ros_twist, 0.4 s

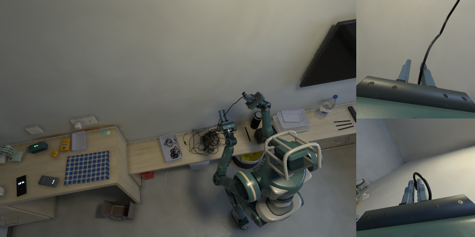R 478 -6 801, 20 71 68, 2 -70 72, 9. L 534 107 628, 90 -14 41, 8 -88 -47, 26. Base. Camera -151 631 1998, 48 -15 -86, -40 -91 -7

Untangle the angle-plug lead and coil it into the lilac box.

right_twist: {linear: {x: 0.279, y: -0.058, z: -0.165}, angular: {x: -0.52, y: 0.54, z: -1.11}}
right_gripper: {position: 0.000}
left_twist: {linear: {x: -0.007, y: 0.021, z: 0.005}, angular: {x: 0.31, y: 0.01, z: 0.55}}
left_gripper: {position: 0.026}
cmd_vel: {linear: {x: 0.000, y: 0.000}, angular: {z: 0.000}}
